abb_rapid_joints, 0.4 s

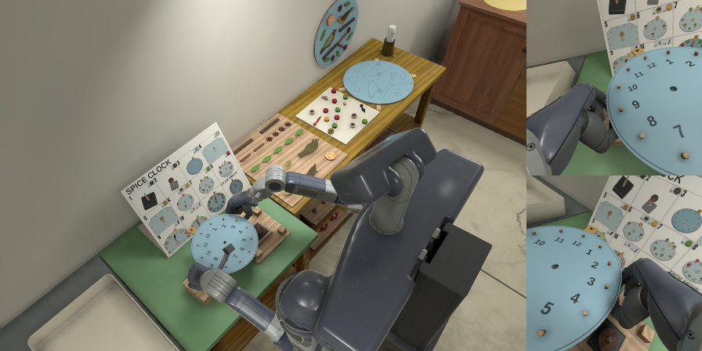R joints 26 32 -55 91 33 -67 25, 522 -13 93, -9 35 -93, 96 27 0, 0, tips 17 41 106, 19 50 107, 7 45 63, -10 42 56, -22 42 52. L joints -1 2 9 114 12 -76 16, 465 188 89, 9 -34 -93, -96 -26 0, 0, tips 17 -41 106, 20 -50 108, 7 -45 64, -10 -42 57, -21 -42 52. Torso joints 607. Base. Camera -95 489 1296, 43 -46 -77, -78 -62 -7
T_ROB_R: MoveAbsJ [26.4,32.0,-55.1,91.4,32.7,-67.0,25.2], vmax, fine, tool0;
T_ROB_R: g_MoveTo 0.0;
T_ROB_R: Set_thumb [16.9,41.1,106.2];
T_ROB_R: Set_index [19.5,50.1,107.4];
T_ROB_R: Set_middle [6.5,44.6,63.3];
T_ROB_R: Set_ring [-10.1,42.4,56.4];
T_ROB_R: Set_little [-22.1,41.6,51.6];
T_ROB_L: MoveAbsJ [-1.4,2.5,9.1,114.0,11.7,-76.4,15.8], vmax, fine, tool0;
T_ROB_L: g_MoveTo 0.0;
T_ROB_L: Set_thumb [16.8,-41.3,106.3];
T_ROB_L: Set_index [19.5,-50.2,107.6];
T_ROB_L: Set_middle [6.6,-44.6,63.9];
T_ROB_L: Set_ring [-9.8,-42.2,56.8];
T_ROB_L: Set_little [-21.4,-41.7,51.9];
Set_torso [607.0];
Set_base [0.0,0.0,0.0];

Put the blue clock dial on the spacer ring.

T_ROB_R: MoveAbsJ [41.8,17.5,-54.5,105.3,22.0,-73.9,23.6], vmax, fine, tool0;
T_ROB_R: g_MoveTo 0.4;
T_ROB_R: Set_thumb [20.9,62.2,90.2];
T_ROB_R: Set_index [24.5,31.1,91.5];
T_ROB_R: Set_middle [6.6,44.6,64.3];
T_ROB_R: Set_ring [-10.4,42.0,56.8];
T_ROB_R: Set_little [-21.5,41.2,52.3];
T_ROB_L: MoveAbsJ [-6.4,8.1,4.0,108.1,14.1,-76.9,12.7], vmax, fine, tool0;
T_ROB_L: g_MoveTo 0.2;
T_ROB_L: Set_thumb [20.8,-62.1,91.1];
T_ROB_L: Set_index [23.4,-32.1,92.4];
T_ROB_L: Set_middle [6.6,-44.6,64.9];
T_ROB_L: Set_ring [-10.0,-42.5,56.9];
T_ROB_L: Set_little [-21.8,-42.1,51.4];
Set_base [0.0,-0.1,0.0];
